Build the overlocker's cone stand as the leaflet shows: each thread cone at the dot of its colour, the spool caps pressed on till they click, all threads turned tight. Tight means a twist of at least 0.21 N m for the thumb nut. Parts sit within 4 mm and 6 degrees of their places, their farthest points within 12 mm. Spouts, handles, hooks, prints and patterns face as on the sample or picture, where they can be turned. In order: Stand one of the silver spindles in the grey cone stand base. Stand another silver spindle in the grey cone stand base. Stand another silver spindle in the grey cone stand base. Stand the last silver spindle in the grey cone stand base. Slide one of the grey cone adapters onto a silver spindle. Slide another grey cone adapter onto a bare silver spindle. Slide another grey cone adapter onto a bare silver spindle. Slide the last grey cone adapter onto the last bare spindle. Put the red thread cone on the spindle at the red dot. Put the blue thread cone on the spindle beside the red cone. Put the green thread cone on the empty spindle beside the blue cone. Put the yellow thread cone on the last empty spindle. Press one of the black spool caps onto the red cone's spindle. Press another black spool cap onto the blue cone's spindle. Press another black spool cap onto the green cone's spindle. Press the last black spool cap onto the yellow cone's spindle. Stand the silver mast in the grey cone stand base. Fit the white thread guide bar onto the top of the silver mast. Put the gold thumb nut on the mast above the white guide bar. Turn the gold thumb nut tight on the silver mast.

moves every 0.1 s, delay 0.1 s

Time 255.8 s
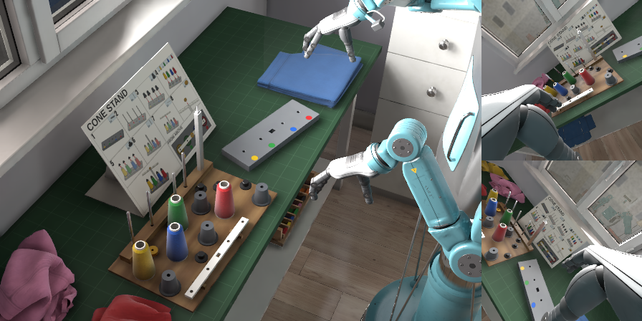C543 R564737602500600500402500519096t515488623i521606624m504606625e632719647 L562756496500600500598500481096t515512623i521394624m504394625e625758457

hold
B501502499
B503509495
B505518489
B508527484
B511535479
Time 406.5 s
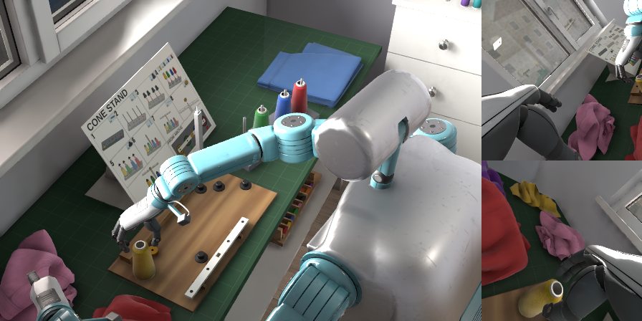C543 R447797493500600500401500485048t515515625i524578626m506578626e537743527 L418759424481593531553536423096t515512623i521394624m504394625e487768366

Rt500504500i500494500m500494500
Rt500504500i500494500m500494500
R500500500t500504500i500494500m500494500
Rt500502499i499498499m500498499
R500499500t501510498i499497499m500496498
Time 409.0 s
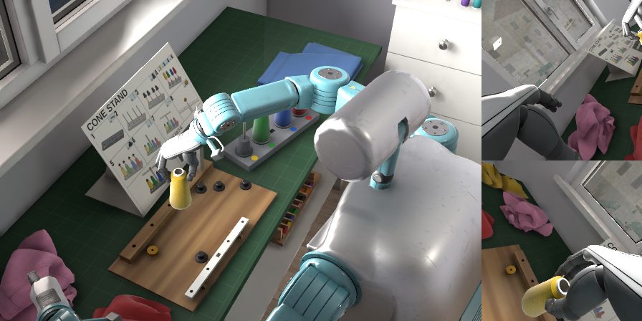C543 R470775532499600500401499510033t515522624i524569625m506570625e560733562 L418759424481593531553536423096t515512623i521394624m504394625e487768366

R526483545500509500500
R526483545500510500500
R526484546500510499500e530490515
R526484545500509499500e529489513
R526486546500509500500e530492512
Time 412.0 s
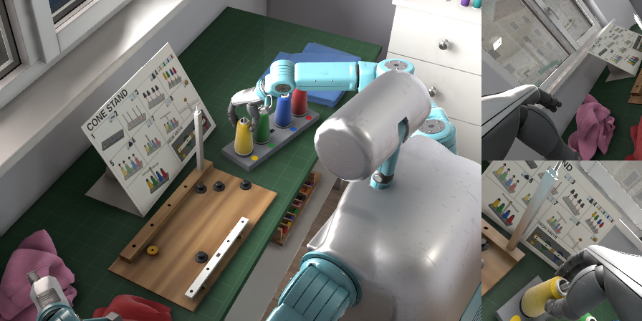C543 R508795599499600499414499552035t515520625i524570626m506571626e602740578 L418759424481593531553536423096t515512623i521394624m504394625e487768366

Rt500498500i500502500m500502500
R500501500t500495500i500506500m500507500
Rt500494500i500507500m500507500
R500495500t500496500
R500484500
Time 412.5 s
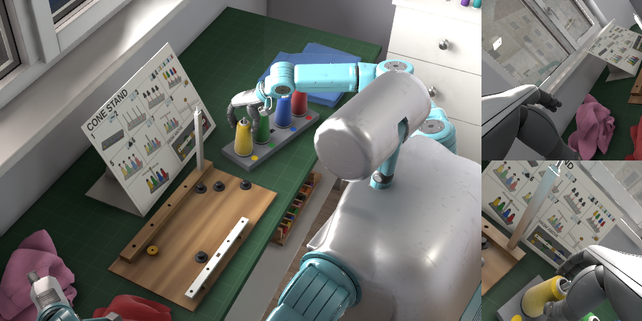C543 R508795600499600499414499552046t515516624i524576626m506577626e602740578 L418759424481593531553536423096t515512623i521394624m504394625e487768366

R500473499
R500466499
R501468494500499500500
R501479484500498500500
R501497472500497499500t501507500i500495500m500494500
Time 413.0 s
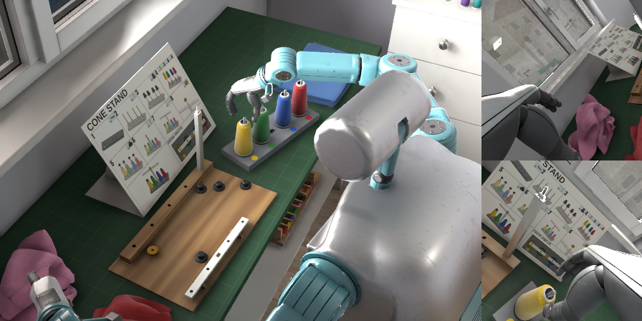C543 R508782598499600500414499551050t515514624i524579625m506579626e603736578 L418759424481593531553536423096t515512623i521394624m504394625e487768366

R501514462500495499500t501512500i500489500m500489500
R502529458500494500500t501505500i500498500m500498499e504509499
R502539460500493500500i500499500m500498500e503513498
R502544464500493500500t500503500i500496500m500496500e500517497
R502547467500493500500m500495500e498520496
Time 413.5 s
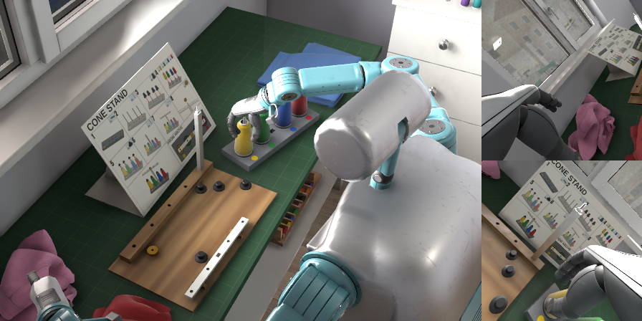C543 R509791581499600500410499544037t516521625i524574626m506573625e604739578 L418758424481593531553536423096t515512623i521394624m504394625e487768366

R501543472500494500500m500495500e497519496
R501532480t500505499i499497499m500497499e496515496
R501520488t499501500i500499500m500499500
R500509494499499500500t499501500
hold
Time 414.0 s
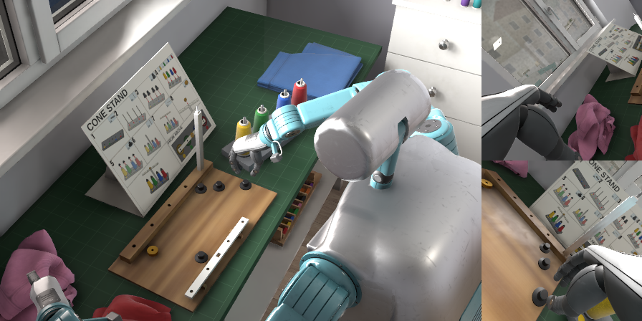C543 R510809568500600500407499537025t516527624i524567625m506567625e603747576 L418758424481593531553536423096t515512623i521394624m504394625e487768366

R500500500500500500500
hold
hold
R500509501
R501519501t500503500i500496500m500497500
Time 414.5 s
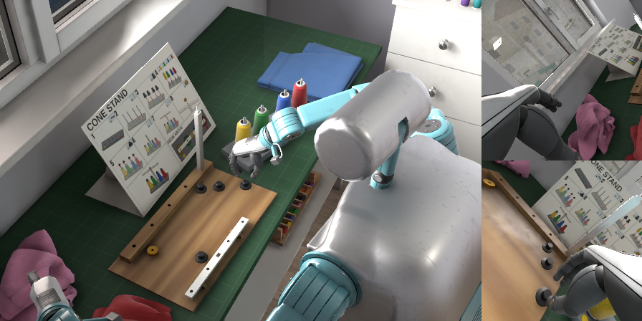C543 R510810567500600500407500536026t515526624i524567626m506567625e603748576 L418759424481593531553536423096t515512623i521394624m504394625e487768366

R501522500t500505500i500494500m500495500
R500518500t500505500i500494500m500495500
R500511500t500505500i500494500m500495500
Rt500504500i500494500m500495500
Rt500504500i500494500m500495500
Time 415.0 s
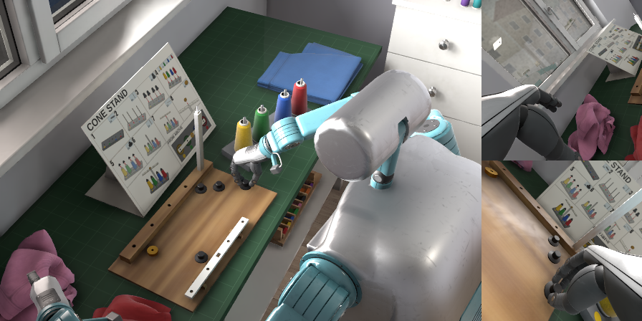C543 R510818568500600500407500536015t515532624i524561626m506562626e602751575 L418759424481593531553536423096t515512623i521394624m504394625e487768366

Rt500501500i499498500m500499500
R500499500t501506498i499497498m500498498
R500497500t501510497i499496498m500496498
R500490500t502513496i499494498m500495498
R500482500m500495498
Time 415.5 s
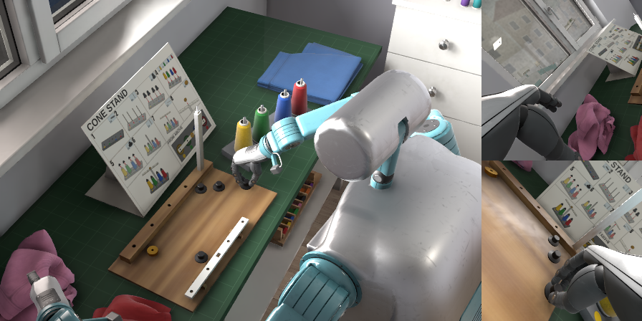C543 R510818568500600500407500536010t515533624i524558625m506559625e602751575 L418759424481593531553536423096t515512623i521394624m504394625e487768366

R500479500i498493498m500494498
R500481500
R500489500m499494497
hold
R500500500
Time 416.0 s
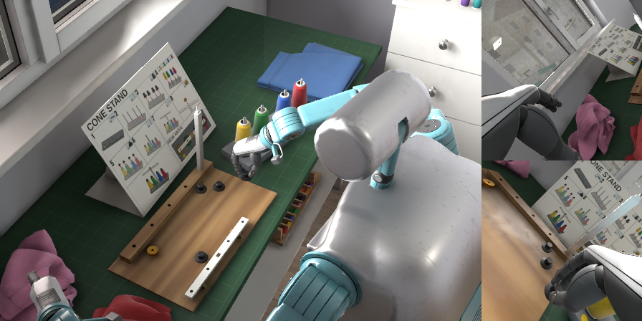C543 R510810568499600500407499536009t515534624i524557626m507559626e603748576 L418759424481593531553536423096t515512623i521394624m504394625e487768366

hold
hold
R502489503
R504478509500502500500
R509467521500506500500e512480505
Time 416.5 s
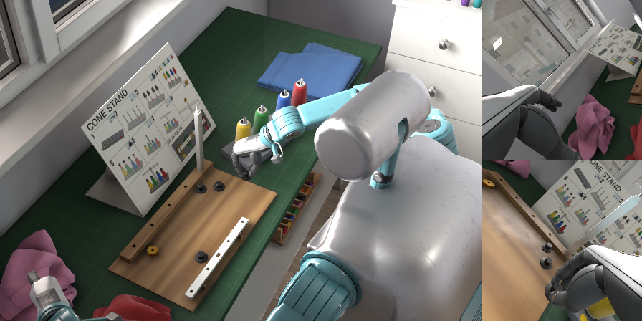C543 R510808568500600500407500536009t515534624i524557626m506559625e604747576 L418759424481593531553536423096t515512623i521394624m504394625e487768366

R515463533500509500500
R519464541500510500500
R521469545500511500500
R522472548500511500500
R522475549500511499500
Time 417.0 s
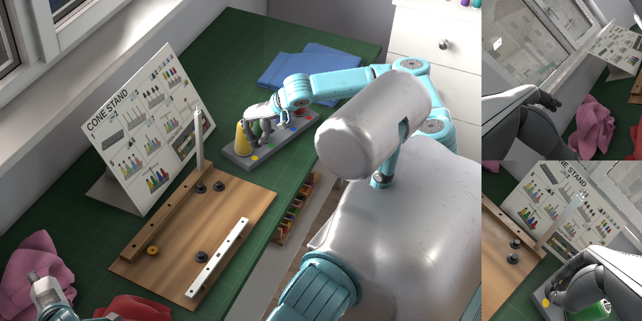C543 R518791585499600500413499549009t515534624i524557626m506559625e613738578 L418759424481593531553536423096t515512623i521394624m504394625e487768366

R523477550500511500500
R523480551500511500500
R524482552500512500500
R524485552500512500500e505491500
R524487553501511500500
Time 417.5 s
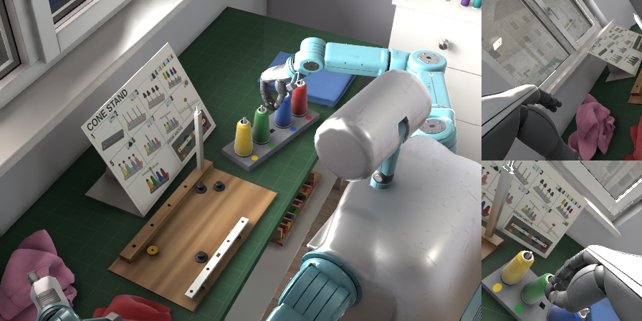C543 R530780611500600499425500566009t515534624i524557626m506559625e620733578 L418759424481593531553536423096t515512623i521394624m504394625e487768366

R524489553501511500500t501512496m500496498
R524493553500511499500
R524497552500511499500
R521503547501509500500
R518510539501507500500
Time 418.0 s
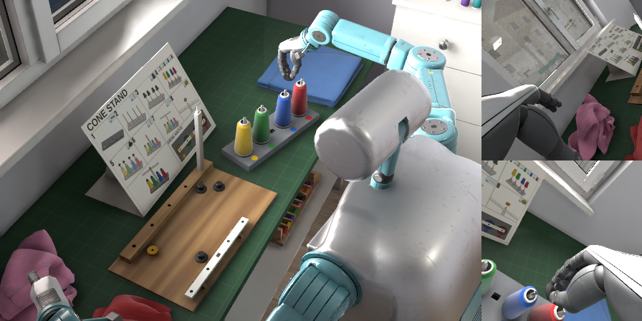C543 R543775638500600499439501579009t514534624i524557626m506559625e617731578 L418759424481593531553536423096t515512623i521394624m504394625e487768366

R511514526
R505514514
R502509505
hold
hold
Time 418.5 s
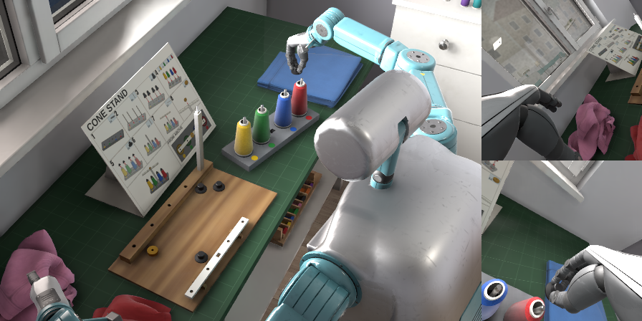C543 R548780650500600499444500583009t514535624i524557626m506559625e612733579 L418759424481593531553536423096t515512623i521394624m504394625e487768366

R503501494
R507502489
R509502487
R508503488
R505505493
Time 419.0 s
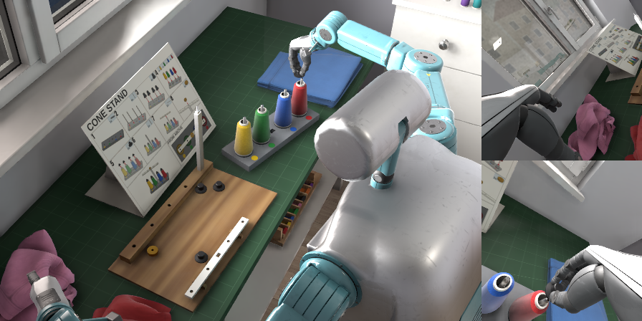C543 R550781647500600500444500583009t514535624i524557626m506559625e618733578 L418758424481593531553536423096t515512623i521394624m504394625e487768366

R502507497
R499508499
R498508500
R498505500
hold
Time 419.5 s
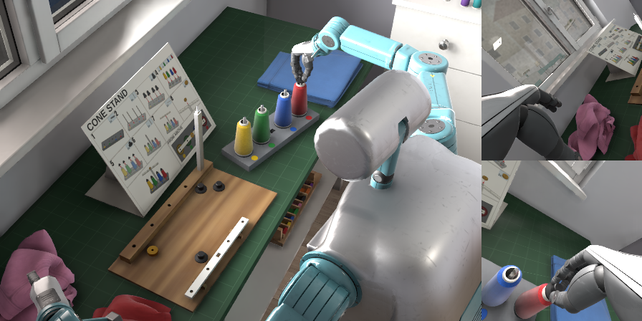C543 R551784645500600500444500583009t514535624i524557626m506559625e620734578 L418759424481593531553536423096t515512623i521394624m504394625e487768366

R500501500t503511497i499493497m500494498
hold
R500500500
R500502500t503516495i498491497m500493497
R500507499t503517494m500492497
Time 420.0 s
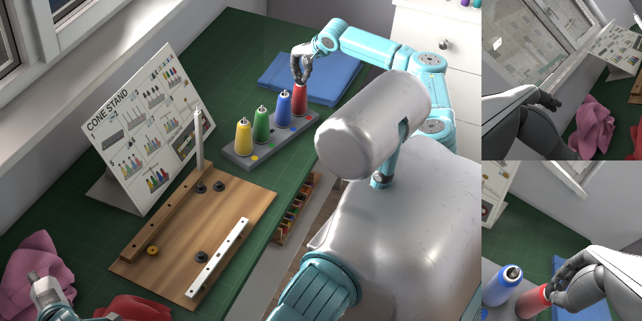C543 R551785645500600500444500583009t514534624i525557625m506559625e620734578 L418759424481593531553536423096t515512623i521394624m504394625e487768366

R501512499t503518494i497490497e501500500
R502515498i497490496
R503521498
R504525498
R504527498
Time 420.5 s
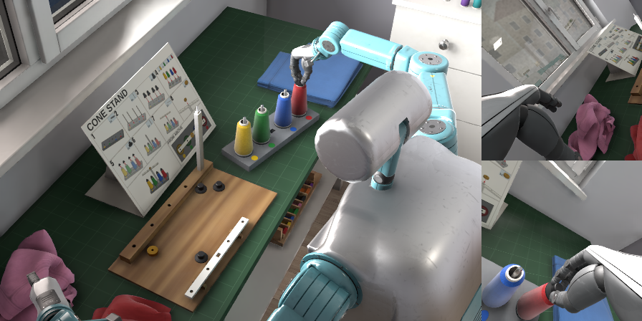C543 R551786644498600501444498583008t514535624i524556625m506559625e621734577 L418758424481593532553537423096t515512623i521394624m504394625e487768366

hold
R504527500
hold
hold
R503523500t502513496i498493498m500494498
R503519501t501505499i499498499m500498499
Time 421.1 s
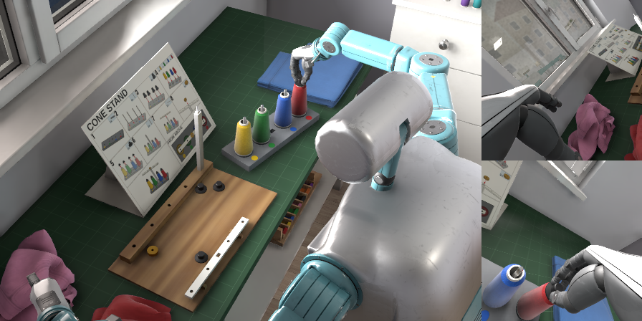C543 R551787644498600501444497583008t514535624i524556625m506559625e621735577 L418759423481593532553537423096t515512623i521394624m504394625e487768366

R502514501t500499500i500501500m500501500
R502509502i500502500
R501505502499500498500t500498500i500503500m500502500
R501500501t500498500i500504501m500503501
R501491500t501495500i500510501m500507501
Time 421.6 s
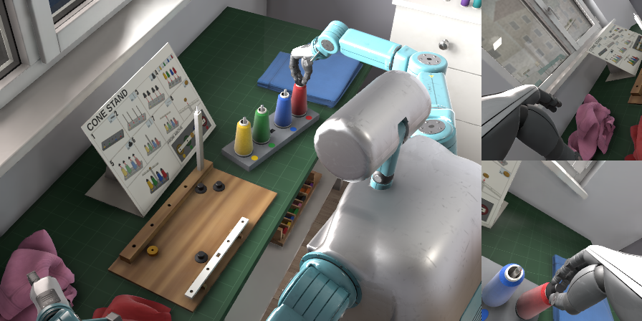C543 R551787645500600500444500583012t513532624i524557624m506560624e620735578 L418759424481593531553536423096t515512623i521394624m504394625e487768366

R500482499t501494500i500512501m500509501
R497477491t501496500i500508500m500506500
R494479481500499500500t501498500i500503500m500502500
R488483468500497500500i500499500m500499500
R482487457500495500500i500499500
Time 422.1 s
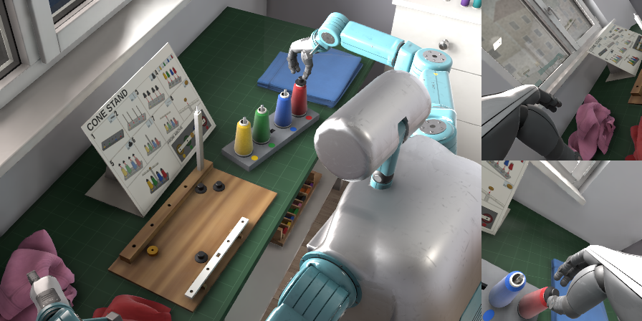C543 R549778639500600500443500582027t514526624i524568625m506568625e622732577 L418758424481593531553537423096t515512623i521394624m504394625e487768366

R477492451500493500500
R475496451499493500500e501496500
R473501452499493500500
R472503453499493500500
R470507453499493500500
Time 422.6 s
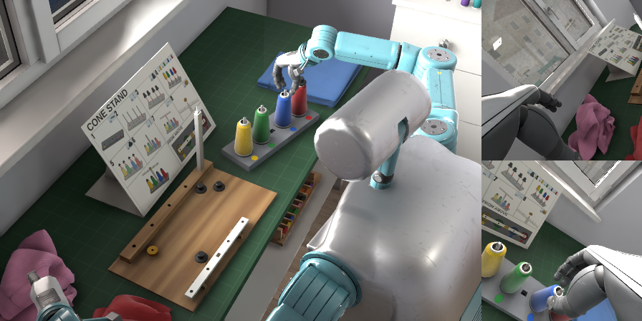C543 R537775615500600500434500575026t515526624i524567625m506567625e624730577 L418758424481593531553536423096t515512623i521394624m504394625e487768366

R468510455500493500500
R467514456500493500500
R467516458500493500500
R466518460499493500500e470507502
R465520462499493500500
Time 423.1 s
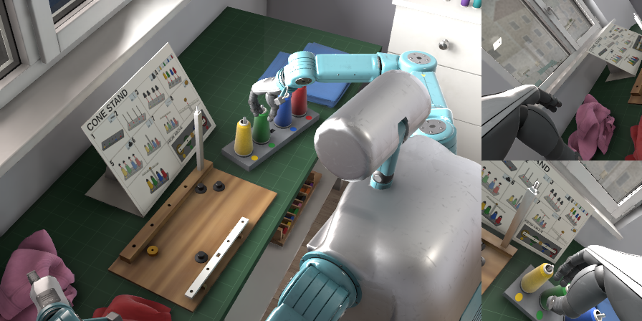C543 R520781592500600500425500567026t515526624i524567625m506567625e614734578 L418758424481593531553536423096t515512623i521394624m504394625e487768366

R465523464500493500500
R465526465500493500500
R465529468500493501500
R465532471500493501500
R468535474500494500500
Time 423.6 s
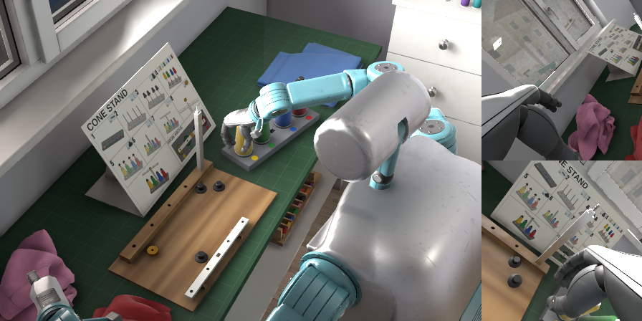C543 R502794574500600500418500557026t515526624i524567625m506567625e596741577 L418758424481593531553536423096t515512623i521394624m504394625e487768366

R472536478500495500500e471516488
R480531486
R489523493
R496513497
R499505499
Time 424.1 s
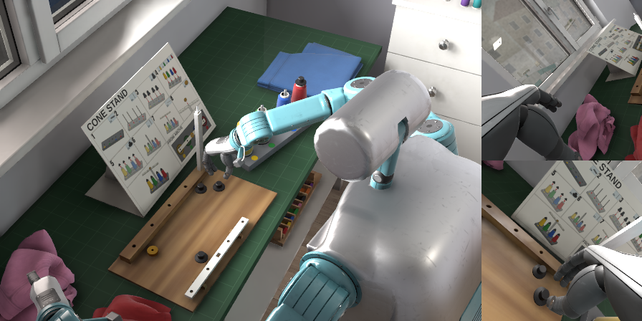C543 R491809566500600500415500552026t515526624i524567625m506567625e583749572 L418759424481593531553536423096t515512623i521394624m504394625e487768366

hold
hold
R500510500
R500520500t500502500i500497500m500497500
R501524500t500504500i500495500m500495500
R500519501i500495500m500495500
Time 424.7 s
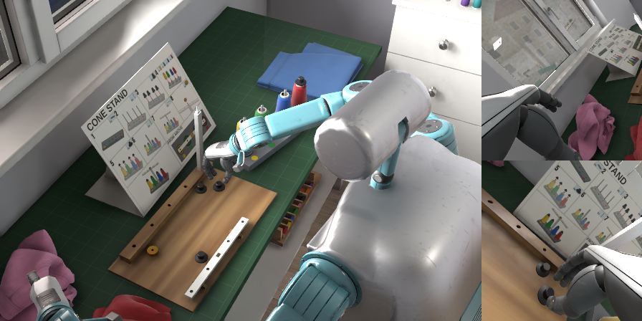C543 R491814566500600500415500552025t515526624i524567625m506567625e583752571 L418759424481593531553536423096t515512623i521394624m504394625e487768366

R500511500t500504500i500495500m500495500
R500504500t500504500i500495500m500495500
Ri500495500m500495500
Rt500504500i500495500m500495500
R500499500t500499500i500494500m500500499
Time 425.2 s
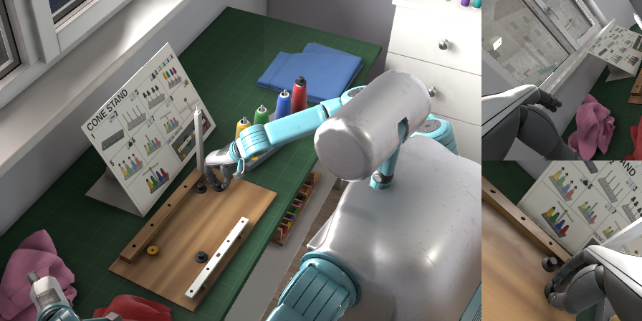C543 R491819566500600500415500552013t515531624i524559626m506559626e582754570 L418759424481593531553536423096t515512623i521394624m504394625e487768366

R500496500t500503499i500498499m500498499
R500489500t501509498i499498499m500496498
R500482500t502513496i499498498m500495498
R500480501t501509498
R500482500t501508498i499495498m500495498e501488504
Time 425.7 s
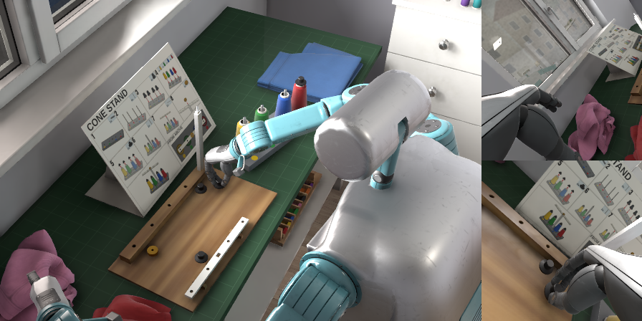C543 R491815566500600500415500552010t515533624i524557626m506558625e583753570 L418759424481593531553536423096t515512623i521394624m504394625e487768366

R500489500t501508498
hold
hold
Rt501509498m499494498
Rt501510497
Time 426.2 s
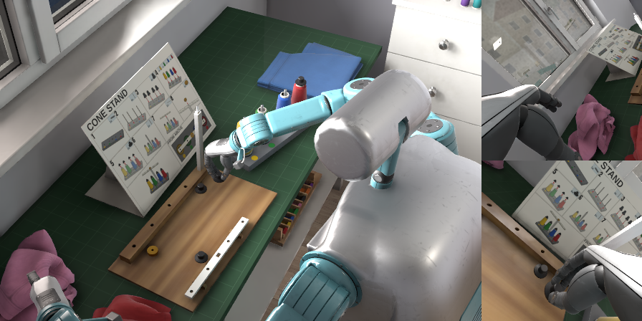C543 R491810566500600500415500552010t515533624i524557625m507558625e583750571 L418759424481593531553536423096t515512623i521394624m504394625e487768366

R501494501
R503484502
R510471508500502500500t501510497
R519461515500505500500
R525457522500507500500t501511497m500494497
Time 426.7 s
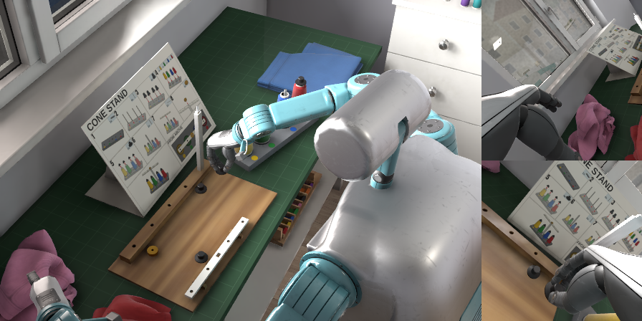C543 R494802568500600500416500554009t515533624i524557625m506557626e585747573 L418759424481593531553536423096t515512623i521394624m504394625e487768366

R529459527499507500500i499494498
R531464533499507500500e532479510
R532469538500507500500e533479508
R531474541500507499500e530484505
R530479545500507499500
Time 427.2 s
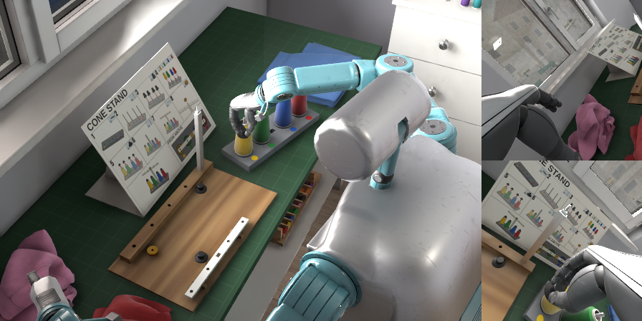C543 R510783584499600500423499564009t515533624i525556625m506557625e600737578 L418759424481593531553536423096t515512623i521394624m504394625e487768366

R528485549500507499500
R525491551500507500500
R521497553500508500500
R518503555501508500500
R514507552501507500500
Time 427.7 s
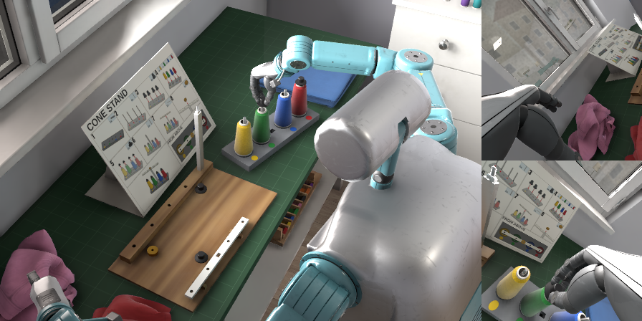C543 R523777610500600499432500574009t515533624i525556625m506557625e611733579 L418758424481593531553537423096t515512623i521394624m504394625e487768366

R510509547500505500500e493500500
R507507536500503500500e492499500
R505504525
R504502514
R502501507t502512496
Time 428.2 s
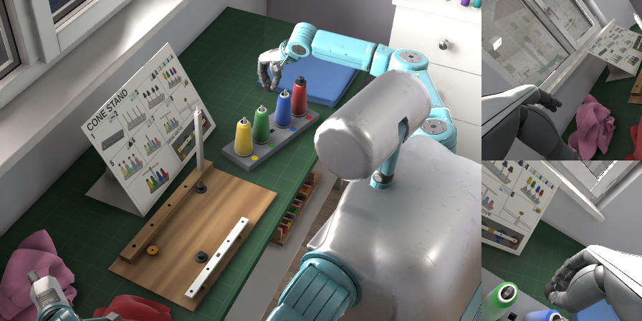C543 R527780630500600499437500578009t515533624i525556625m506557625e608734579 L418759424481593531553536423096t515512623i521394624m504394625e487768366

hold
hold
hold
R506500500
R514501501
R520501501
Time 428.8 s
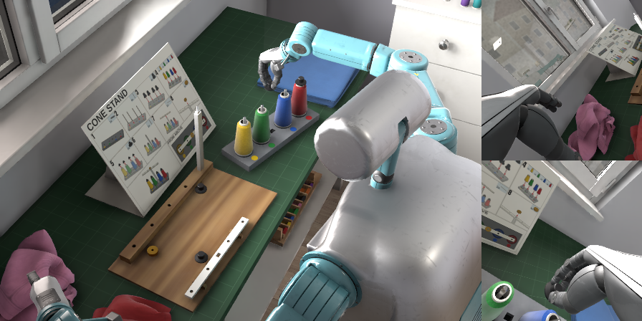C543 R528780631500600500437500578009t515533624i525557625m506557625e609734579 L418759424481593531553536423096t515512623i521394624m504394625e487768366

R521502501
R519502502
R516502502
R509504501
R503506500
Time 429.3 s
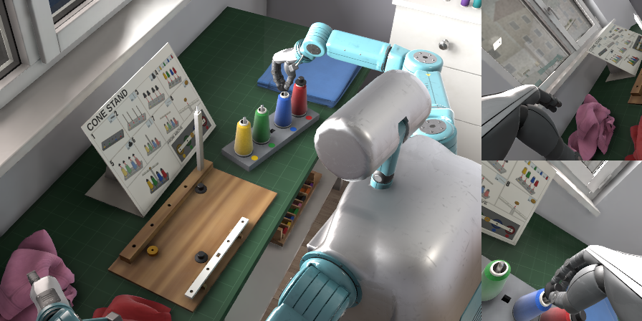C543 R538781631500600500437500578009t515533624i525557625m506557625e618733578 L418759424481593531553536423096t515512623i521394624m504394625e487768366

R500508500
R499509500
hold
hold
hold
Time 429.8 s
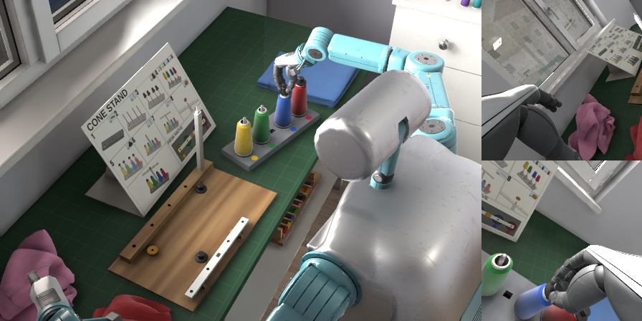C543 R539785631500600500437500578009t515533624i525557625m506557625e618735578 L418759424481593531553536423096t515512623i521394624m504394625e487768366

R500505499t502514496i498493498m500493497
R500510499t503517494i497492497m500491495
R501514499t503518494i497491497
R503518499500500500500
R504523498m499491496
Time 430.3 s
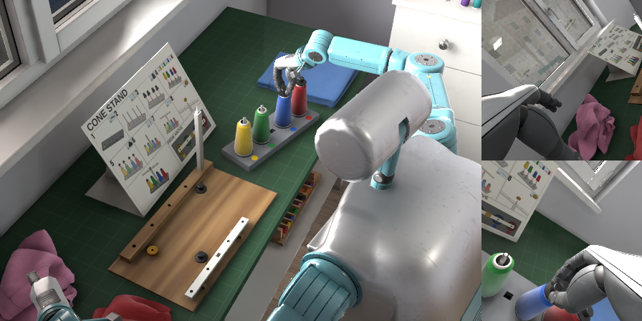C543 R538786631498600501437498578008t515533624i524556625m506557625e618735578 L418758424481593531553537423096t515512623i521394624m504394625e487768366

R504526498
R504527499
hold
hold
R504523501t502513496i499493498m500493498
R503518501t500505499i500498499m500498499
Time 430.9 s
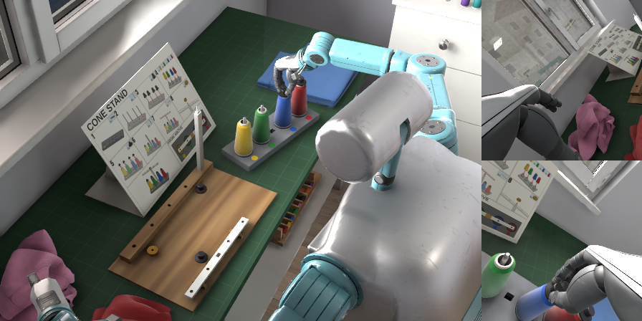C543 R538787631497600502437497578008t515534624i523557625m506557625e619736578 L419759423481593532553537423096t515512623i521394624m504394625e487768366

R502514501t500499500i500501500m500501500
R501509501t500499500i500502500m500502500
R501505501t500498500i500503500m500502500
R500500501t500497500i500504500m500503500
R500489501t500494500i500509501m500508501
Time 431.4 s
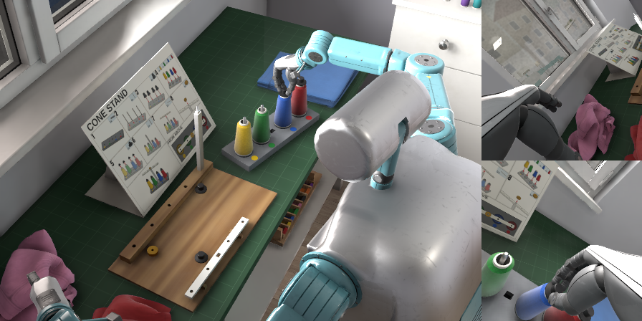C543 R538787631499600500437499578012t514531624i523558625m506559624e618736578 L418759424481593531553536423096t515512623i521394624m504394625e487768366

R500479499t501494501i500511501m500510501
R497474491500499500500t501496500i500507500m501506500e502489501
R492476481500497500500t500499500i500502500e501490501
R485485466500492500500e503493500
R479494454500486500500
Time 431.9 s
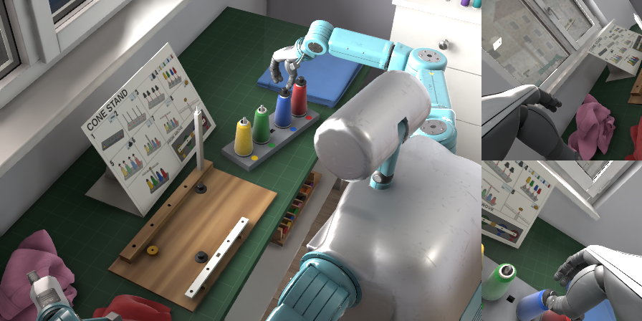C543 R536776626499600500435499576027t515526624i523568625m506567625e619732578 L418758424481593531553537423096t515512623i521394624m504394625e487768366

R477503448500483500500
R476507447499482500500
R476511446499482500500
R476512446500482500500
R477513447500482500500
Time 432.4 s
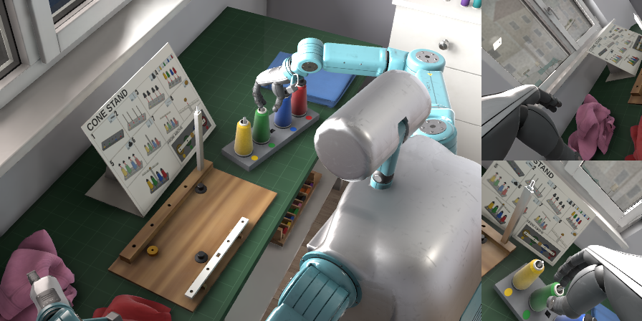C543 R524779599499600500415499553026t515526624i523567625m507567625e618733578 L418758424481593531553536423096t515512623i521394624m504394625e487768366

R477514448499482500500
R477515448499482500500e480506501
R477516448500482500500e477506500
R477515449500482500500e474508499
R477516448500482500500e472511498
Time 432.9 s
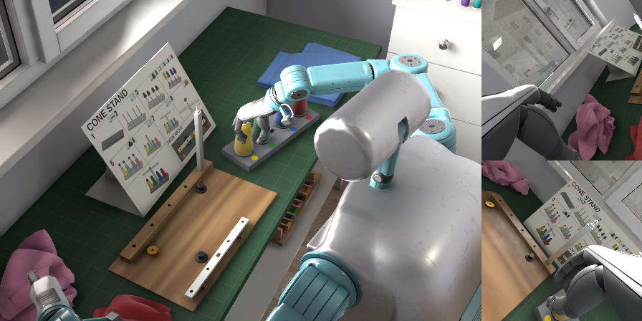C543 R512786572500600500403499523026t515526624i523567625m507567625e609737578 L418758424481593531553536423096t515512623i521394624m504394625e487768366

R477517448499482500500e470512497
R477518449500482500500e468512495
R477518449500482500500e466512492
R477518449500482500500
R477518449499482500500
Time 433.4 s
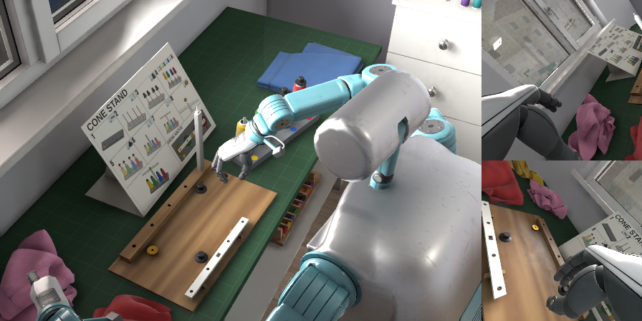C543 R500795545500600500400500491026t515526624i523567625m507567625e593743576 L418758424481593531553536423096t515512623i521394624m504394625e487768366

R477519449499482500500
R478519449500482500500
R478518449500482501500e462510480
R478518450500484501500
R479517453500488500500
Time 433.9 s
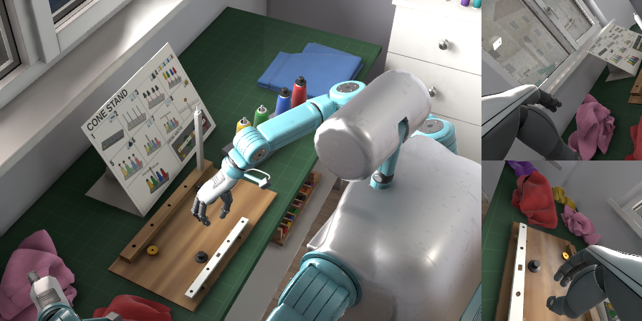C543 R489805519500600500409500460026t515526624i523567625m507567625e574749568 L418759424481593531553536423096t515512623i521394624m504394625e487768366

R483513462500493500500
R488509473
R494504486
hold
hold
